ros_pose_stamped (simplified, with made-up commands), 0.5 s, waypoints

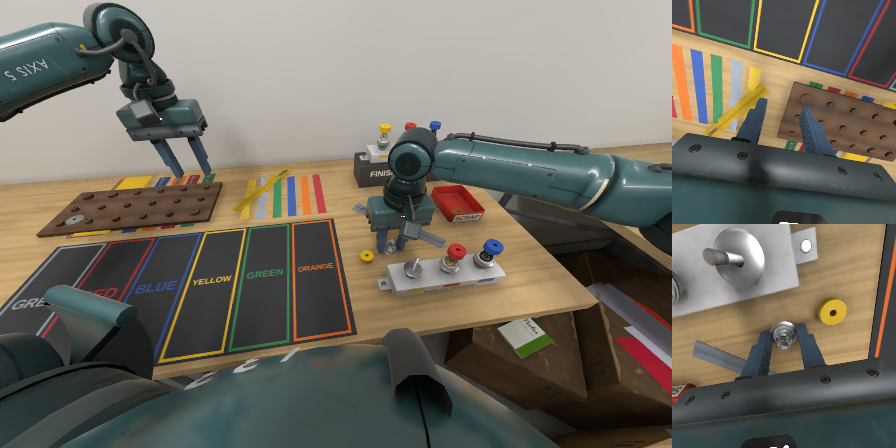R 433 -12 14, 0 -1 -100, -40 92 -1, 33. L 417 404 142, 1 -1 -100, -42 91 -1, 43. Base. Head 15 45. Camera 108 21 383, 68 18 -71, 26 -97 0
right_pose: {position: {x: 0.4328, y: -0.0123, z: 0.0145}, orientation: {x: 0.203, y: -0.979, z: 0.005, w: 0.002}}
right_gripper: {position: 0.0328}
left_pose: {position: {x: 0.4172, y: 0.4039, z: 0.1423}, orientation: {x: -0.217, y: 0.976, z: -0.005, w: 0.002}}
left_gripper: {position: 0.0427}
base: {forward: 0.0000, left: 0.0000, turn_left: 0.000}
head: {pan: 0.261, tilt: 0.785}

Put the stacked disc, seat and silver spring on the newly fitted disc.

right_pose: {position: {x: 0.4328, y: -0.0123, z: 0.0745}, orientation: {x: 0.203, y: -0.979, z: 0.006, w: 0.000}}
right_gripper: {position: 0.0002}
left_pose: {position: {x: 0.4162, y: 0.4040, z: 0.1421}, orientation: {x: -0.217, y: 0.976, z: -0.005, w: 0.003}}
